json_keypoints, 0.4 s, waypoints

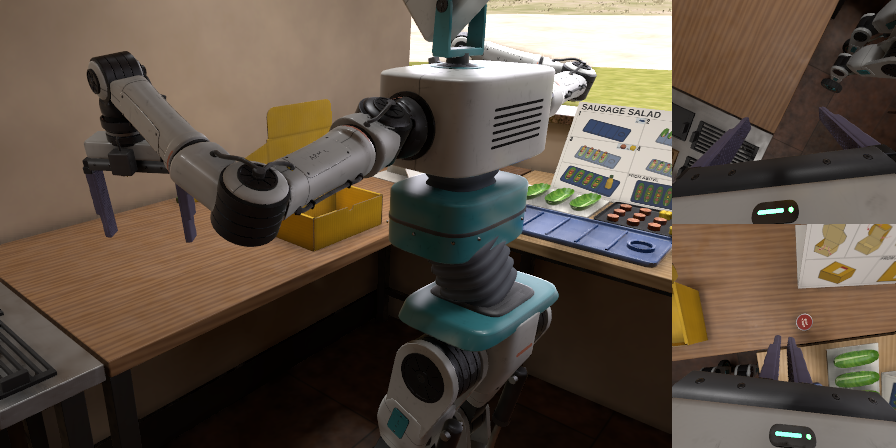R 390 -430 202, 20 -4 -98, -21 -98 0, 12. L 283 534 203, 12 -14 -98, -79 -61 -1, 128. Base. Camera -562 932 550, 67 -65 -36, -70 -71 0
{"right": {"points": [366.4, -424.8, 319.4, 393.4, -413.8, 201.9, 386.7, -445.4, 201.9]}, "left": {"points": [269.3, 551.1, 320.8, 224.7, 489.0, 202.5, 341.7, 579.0, 203.2]}, "base": [0.0, 0.0, 0.000]}

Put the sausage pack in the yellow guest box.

{"right": {"points": [369.9, -423.5, 318.6, 396.5, -412.6, 201.0, 389.7, -444.2, 201.0]}, "left": {"points": [270.4, 551.9, 320.5, 225.3, 489.6, 202.3, 342.6, 579.8, 202.7]}, "base": [78.6, 4.2, 0.117]}
